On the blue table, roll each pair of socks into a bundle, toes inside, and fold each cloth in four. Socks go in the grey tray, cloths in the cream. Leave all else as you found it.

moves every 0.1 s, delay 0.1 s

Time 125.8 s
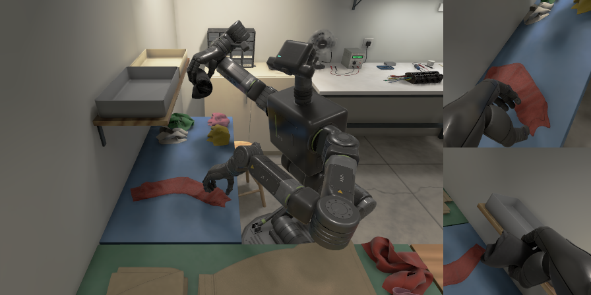C534 R479588491470594486415467460014t515535623i521564625m504563625r487561622l472561609e490587574 L498670437498600501586502449042t515482624i521425625m504425625r488424622l472422609e565626359

R489470507498503504500e505492499
R489471507498504504500
R490471507498504505500
R488472507499504504500
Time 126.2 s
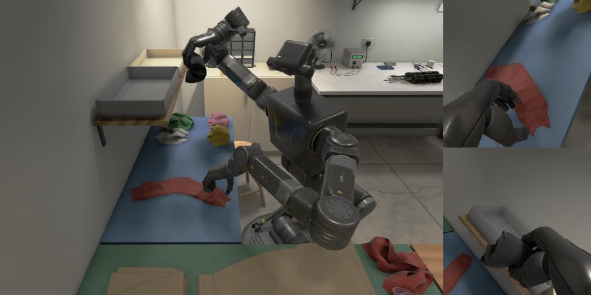C534 R474575494464592485415461465014t515535623i521564625m504563625r487561622l472561609e492583573 L498670437498600501586502449042t515482624i521425625m504425625r488424622l472422609e565626359

R478479506499505502500
R467487504500506500500
R461491503501507499500t501508498
R460492503501507498500
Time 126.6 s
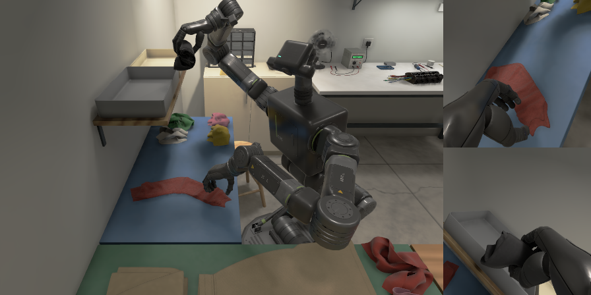C534 R464566497460591487414458472014t515535623i521564625m504563625r487561622l472561609e492581571 L498670437498600501586502449042t515482624i521425625m504425625r488424622l472422609e565626359

R466497502500505498500
R471503501500504498500
R472505500501504497500
R472506500501503497500
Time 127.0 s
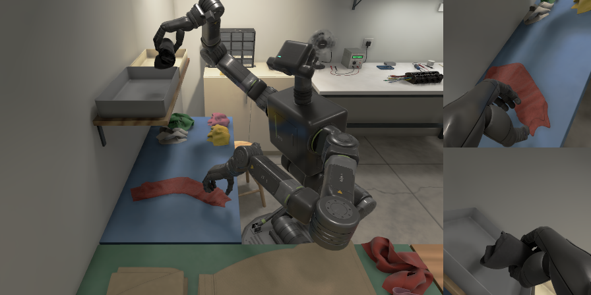C534 R448565498463592491410462478014t515535623i521564625m504563625r487561622l472561609e490581567 L498670437498600501586502449042t515482624i521425625m504425625r488424622l472422609e565626359

R472506499500503497500
R472506500500504497500
R473506500501504496500
R475507500501503496500
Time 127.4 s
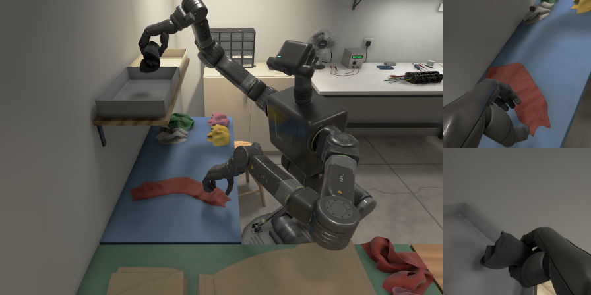C534 R436568497468595494407467483014t515535623i521564625m504563625r487561622l472561609e488582563 L498670437498600501586502449042t515482624i521425625m504425625r488424622l472422609e565626359

R483512500501503497500
R493518500500503497500
R497521500500502496500
R498522500500502496500
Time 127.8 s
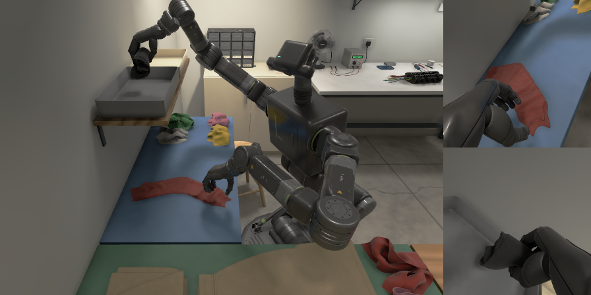C534 R428574497473596496405473486014t515535623i521564625m504563625r487561622l472561609e486584560 L498670437498600501586502449042t515482624i521425625m504425625r488424622l472422609e565626359

R498522500501502496500
R498521500501502496500
R502516500500502496500
R506511501500501497500
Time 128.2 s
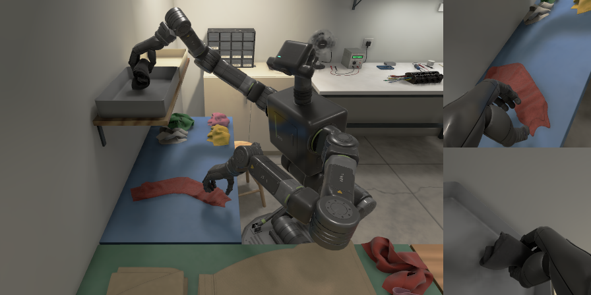C534 R427584497479598498403479489014t515534623i521563625m504563625r487561622l472561609e484588561 L498670437498600501586502449042t515482624i521425625m504425625r488424622l472422609e565626359

R508508501500500498500
R508509500500500498500
R508509500500500498500
R507508501501500498500
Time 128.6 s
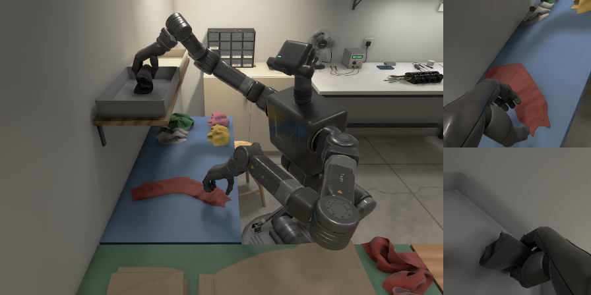C534 R429589497483599498402483490013t515534623i521563625m504563625r487561622l472561609e483590563 L498670437498600501586502449042t515482624i521425625m504425625r488424622l472422609e565626359

R505505501
R503501500500500499500
hold
hold
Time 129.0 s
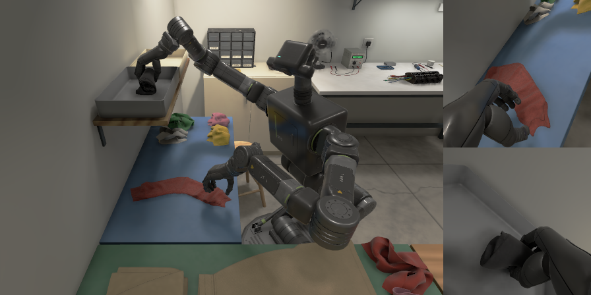C534 R431592498485599499402485489013t515535623i521563625m504563625r487561622l472561609e483591564 L498670437498600501586502449042t515482624i521425625m504425625r488424622l472422609e565626359

R499501500500500498500t502510497i499494498
R497503500500500496500t502511497i499493498
R496505500501500496500
R497505500501500496500
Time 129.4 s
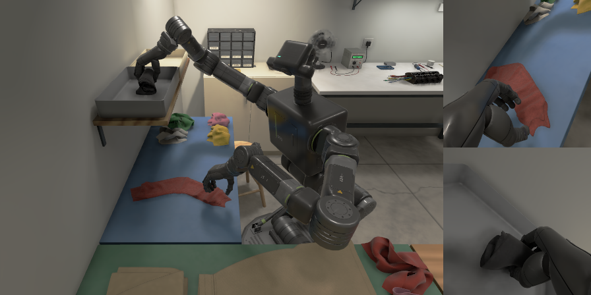C534 R430592497487599499401487489013t515535623i521563625m504563625r487561622l472561609e483591563 L498670437498600501586502449042t515482624i521425625m504425625r488424622l472422609e565626359

R498502500r500498500
Ri500494499
Rt502509497
R501501501t501508498i500495499
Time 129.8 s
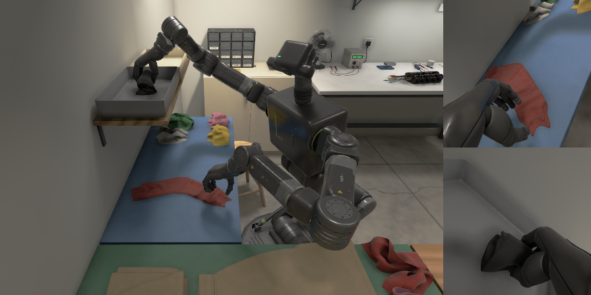C534 R429594497492600499401492489013t515535623i521563625m504563625r487560622l472561609e482591561 L498670437498600501586502449042t515482624i521425625m504425625r488424622l472422609e565626359

Rt501505499i500496499m500499500r501500500l500501500
Rt501498500i499500500m500501500r501504500l500505500
Rt500494501i500502501m500503501r500506499l501507500
Rt500494500i500502500
Rt500495500i500502500
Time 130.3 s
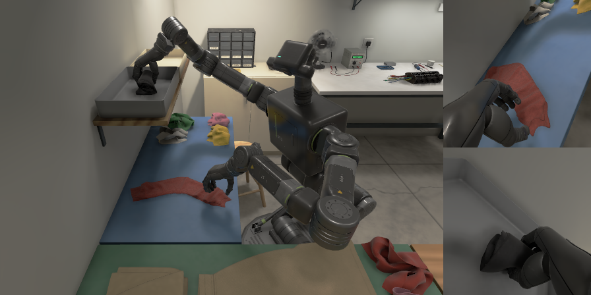C534 R429594497492600499401492489019t515530624i521565626m504565625r488564622l472566609e482592562 L498670437498600501586502449042t515482624i521425625m504425625r488424622l472422609e565626359

Rt500496501i500502500m500501500r500502500l500502500
Rt501494501i500505500m500504500r500504500l500504500
Ri500505500
Rt500498500i500503500
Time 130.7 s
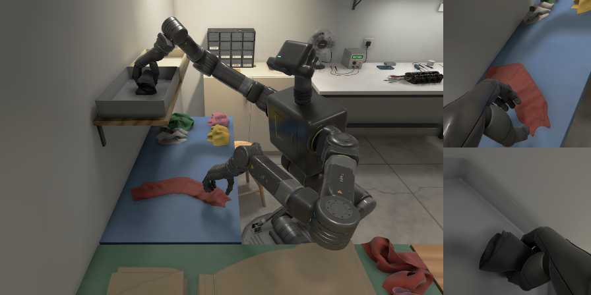C534 R429594497492600499401492489028t515525625i521568626m504568626r487568621l473570609e482592562 L498670437498600501586502449042t515482624i521425625m504425625r488424622l472422609e565626359

hold
Ri500499500
Rt500498499i500501500m500502500r500502500l500502500
Rt500495499i500503500m500504500r500504500l500504500
R502499500
Rt500498500
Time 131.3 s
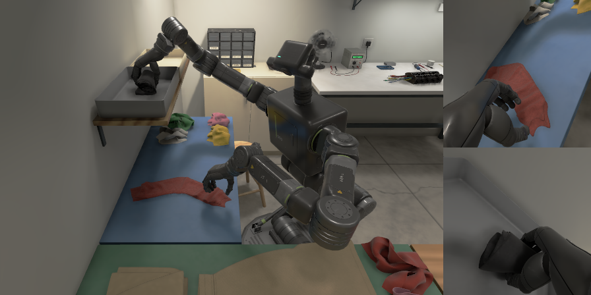C534 R429594497492600499401492489036t515521624i521572626m504572626r487572621l473574609e482592562 L498670437498600501586502449042t515482624i521425625m504425625r488424622l472422609e565626359

Rt500499501i500503500m500502500r500503500l500503500
Rt500498501i500504500m500504500r500504500l500504500
hold
Rt500497500
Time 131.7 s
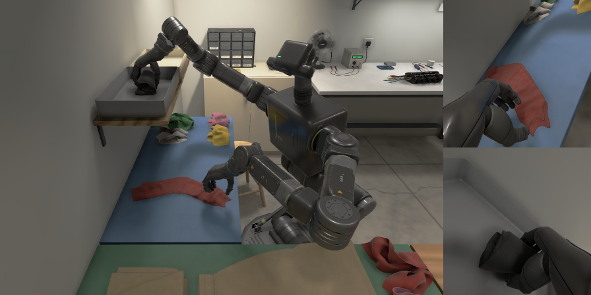C534 R429594497492600499401492489041t515519625i521575626m504575626r487576621l473577609e482592562 L498670437498600501586502449042t515482624i521425625m504425625r488424622l472422609e565626359

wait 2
Rt500496500i500501500m500501500r500502500l500502500
Rt500494500i500503500m500503500r500504500l500504500
Rt500494500i500503500
Rt500495500
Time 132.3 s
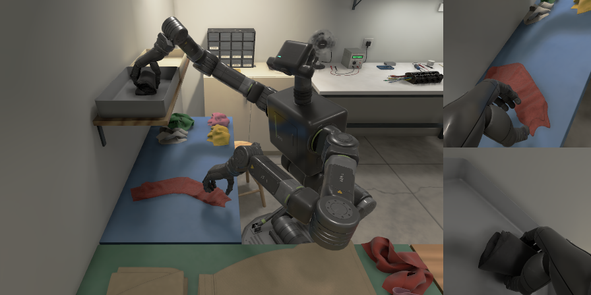C534 R429594497492600499401492489050t515514625i521579626m504579626r487580621l473582609e482592562 L498670437498600501586502449042t515482624i521425625m504425625r488424622l472422609e565626359

Rt500495500i500502500m500502500l500502500
Rt500493499i500504500m500504500r500504500l500503500
Ri500504500l500503500
Rl500502500
Rt501496500i500503500m500503500r500503500l500503500
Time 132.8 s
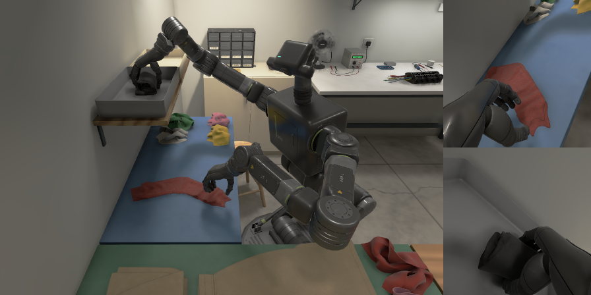C534 R429594497492600499401492489061t515507624i521583626m504583626r487584621l472586609e482592562 L498670437498600501586502449042t515482624i521425625m504425625r488424622l472422609e565626359

Rt501495500i500504500m500504500r500504500l501502500
hold
Rl500502500
Rt500497500i500503500m500504500r501503500l499504499
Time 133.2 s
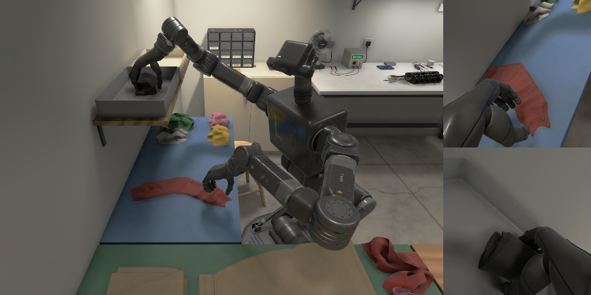C534 R429594497492600499401492489069t515502624i521587626m504587626r487588621l473588609e482592562 L498670437498600501586502449042t515482624i521425625m504425625r488424622l472422609e565626359

R502499500t500496501i500504500m500505500r501504500l499505498
hold
Rr500502500
hold
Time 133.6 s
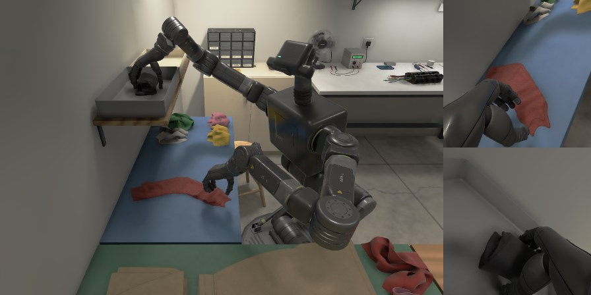C534 R430594497492600499401492489078t515498625i521591626m504592626r488592621l473591609e482592562 L498670437498600501586502449042t515482624i521425625m504425625r488424622l472422609e565626359

Rt499501500
R501497501
R502487501500499502500t499502500
R504477500499499505500t500502500
R505471500499499506500t500502500
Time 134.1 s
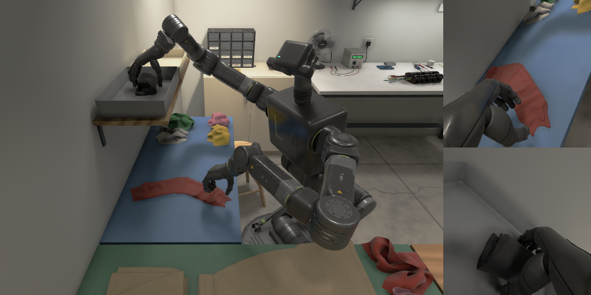C534 R430591498490600499401490488077t515500625i521591626m504592626r488592621l473591609e482591561 L498670437498600501586502449042t515482624i521425625m504425625r488424622l472422609e565626359

R505470500499499506500
R504471500499499505500
R506473502499498506500i500498500m500498500r500497500l500501500
R517474507499497508500t500503500i500497500m500497500
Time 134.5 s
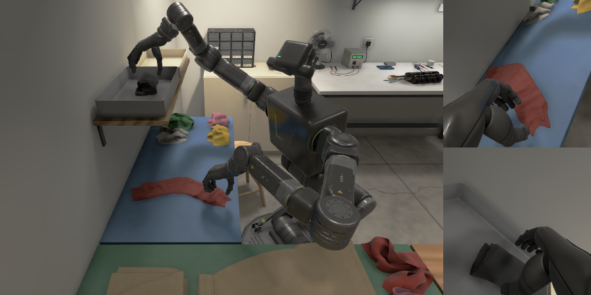C534 R431579497482598498402482487075t515502625i521591626m504592626r488592621l473591609e485586560 L498670437498600501586502449042t515482624i521425625m504425625r488424622l472422609e565626359

R530475512498496511500i500496500m500495500r500494500l500498500
R537475515498496512500i500496500m500495500l500497501
R535478514498496511500t500503500
R522487508499497506500t500503500
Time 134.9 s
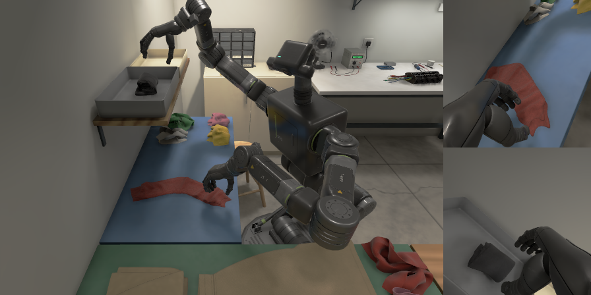C534 R443568502467594494408466482067t515504625i521587626m504587626r488587621l473589609e489584567 L498670437498600501586502449042t515482624i521425625m504425625r488424622l472422609e565626359

hold
Rt500500499m500499500
R500499499500500500500t500505500i500497500m500498499
R505498502t500500499i500500499m500500499 L501500501r500501500l500501500
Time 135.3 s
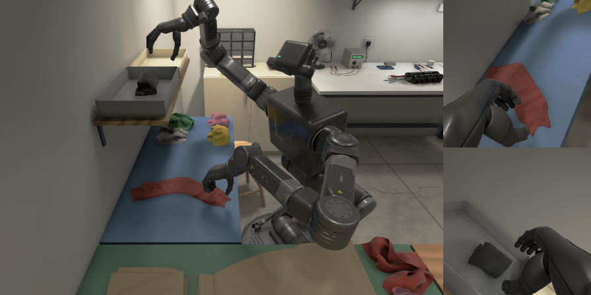C534 R445566503464593493409463481064t515507624i521586626m504585626r488586621l473588610e490584570 L498670437498600501586502449042t515482624i521425625m504425625r488424622l472422609e565626359

R520499509500497501500t500501500i500500499e506501513 L500504502t500495500i500503500m500501500
R535500515500494501500i500501500m500501500e510504522 L498510504500501500500t500498500i500502500m500502500r500502500l500502500
R542500518499493502500 L497513505t500497500i500502500
R543501519499494502500 L497514505500501499500t501493499i500504500m500503500r500502500l500502500
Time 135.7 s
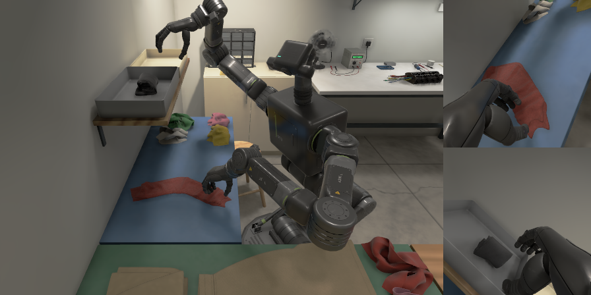C534 R455567507463592490411461476062t515508624i521585625m504586625r488586621l473588610e493584575 L497673438498600501585502448038t515479624i521427625m504426625r488425622l472424609e564627360

R543501519500494501500 L496513505t500499500i500501500m500501500r500502500
R540503518500493501500 L497512505500501500500t500501500m500501500e493503504
R529509518500495500500 L499510503
R518516519500497499500 L500506501
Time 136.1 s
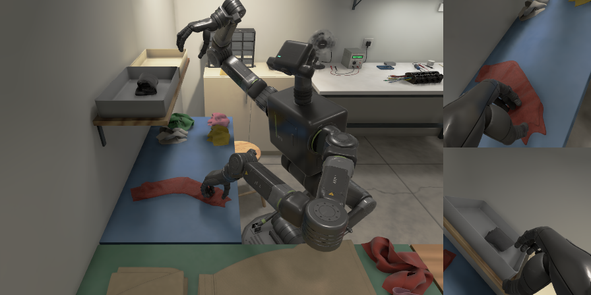C534 R472568515461591486415458468062t515508624i521585625m504585625r488586621l473588610e497588584 L496679440499600501585501447034t515477624i521428625m504428625r488428622l472425609e561630361

R511520520501498498500 L501506500
R510520520501498498500 L501505500
R512519520500498499500 L501505500
R511518518500498499500 L501504500
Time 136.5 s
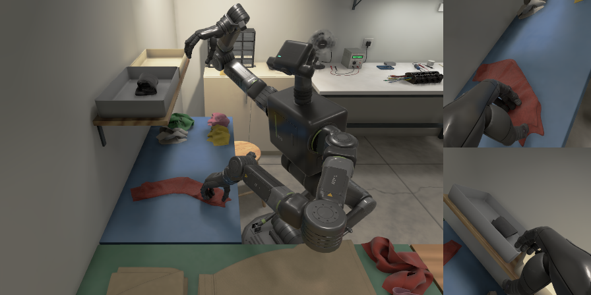C534 R477576523463592485415460466062t515508624i521585625m504585625r488586621l473588610e500596593 L495682440499600501585501447035t515478624i521428625m504428625r488428622l472425609e560631361

R507511511 L501503499
hold
R501499499
hold
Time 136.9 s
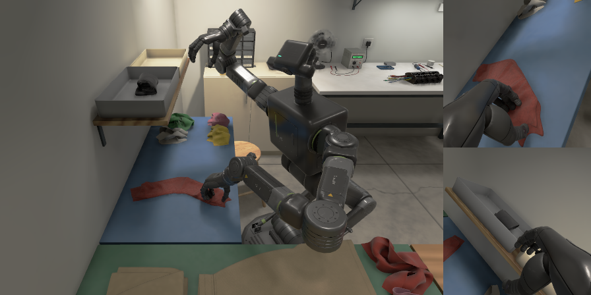C534 R479581528464592484415461464062t515508624i521585625m504585625r488586621l473588610e503601599 L495682440498600501585502447035t515478624i521429625m504429625r488428622l472425609e561632361

Lm500499501
L502503499499500499500
Li500498500m500498501
L501503499t500498500i500501500m500501500r500502500l500503500
L500503500t500496500r500506500l500506500
Lt501491499i500504500m500502500l500506500
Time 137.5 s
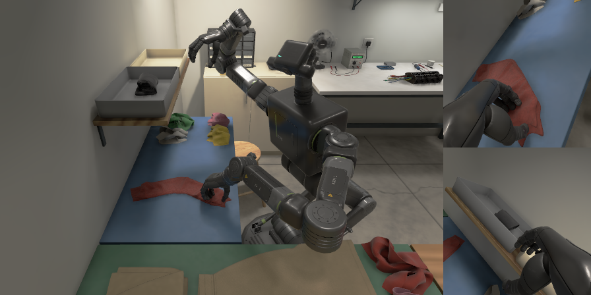C534 R479581528464592485415461464062t515508624i521585625m504585625r488586621l473588610e503601599 L495682440498600501585502447034t515478624i521429625m504429625r488429622l472427609e560632361

L500502500t501486497i500506499m500503500
L499502501t501487497i500507499m500504500r500503500l500503500
Lt500491498i500507499m500504500r500503500l500503500
L500502500t500495499m500503500r500503500l500504500
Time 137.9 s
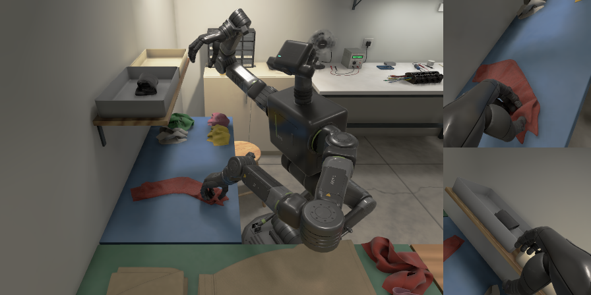C534 R479581528464592485415461464062t515508624i521585625m504585625r488586621l473588610e503601599 L494682441498600501585502447015t516464622i521435624m504434624r488434622l472432609e559632362

L500502500t500496499i500504499m500503500r500503500l500504500
L499502500i500504499r500503500
L499502500t500497499m500502500r500503500l500503500
L499501500i500503500
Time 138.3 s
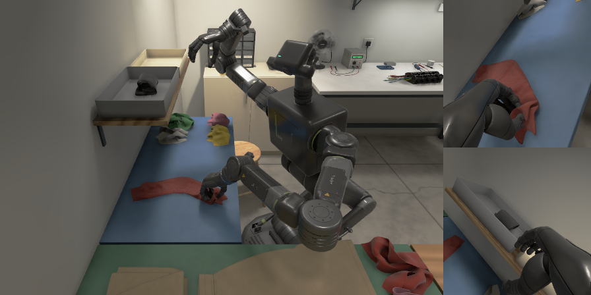C534 R479581528464592485415461464062t515508624i521585625m504585625r488586621l473588610e503601599 L494683441499600501585501447006t516460621i521440623m504438623r488438622l472436609e558632362

L500501500t500498500m500501501r500502500
L499501501t500498500
Lt500497500i500502500m500501501r500502500l501501500
L499501500i500502500r500502500l500502500
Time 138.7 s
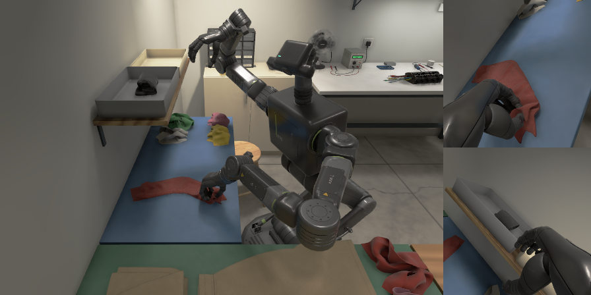C534 R479581528464592485415461464062t515508624i521585625m504585625r488586621l473588610e503601599 L493683442499600501585501447003t516459621i521442623m504440623r488441621l472438609e557632363

Lt500496499i500503500m500501500
L500502500r500502500l500502500
Lt500495499i500503500l500502500
Lm500501501
Li500503499r500501500l500502500
Lt501494498i500504499m500502500r500502500
L501502499t501493498l500502500
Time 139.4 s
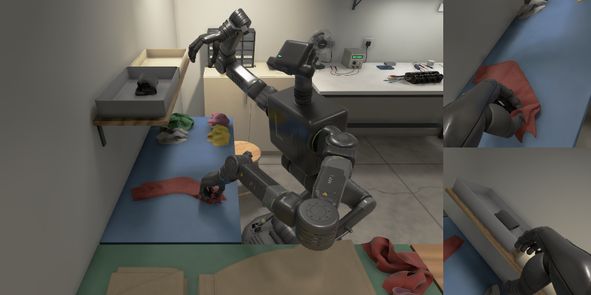C534 R479581528464592485415461464062t515508624i521585625m504585625r488586621l473588610e503601599 L492682442499600501585501447001t516459622i521443624m504443624r488445622l472443609e557632363

hold
L501501499
L500497500498500497500i499505499m500502500r500501500
L498493501496500494500
L497490502495500492500t500493497r500501500l500501500
L497488502495500492500t500492497i500506498m500502499r500501500
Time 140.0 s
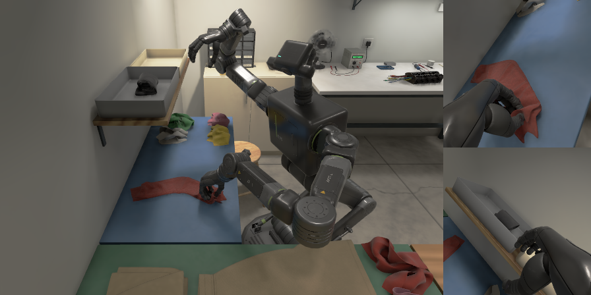C534 R479581528464592485415461464062t515508624i521585625m504585625r488586621l473588610e503601599 L492681442503600498584496447001t516459622i521443625m504443624r488446622l472444609e554630364

L495488504493500490500r500501500
L491490506492500487500l501501500
L489491508491500486500m500502500
R501499499500499500500 L490492507491500486500
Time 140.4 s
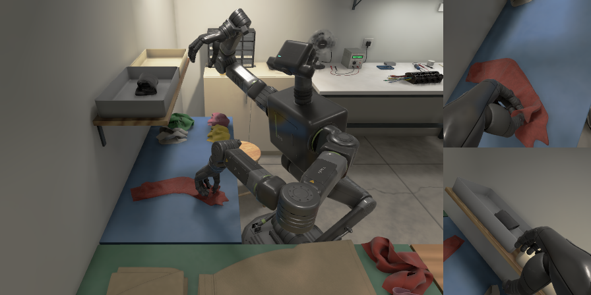C534 R479581528464592485415461464062t515508624i521585625m504585625r488586621l473588610e503601599 L490677444519598488582478448000t516459622i521443625m504444624r488447621l472445609e544624371

L495495504494500492500
L499497501t501491497r500501500
L501499499500500500500i499506498
hold
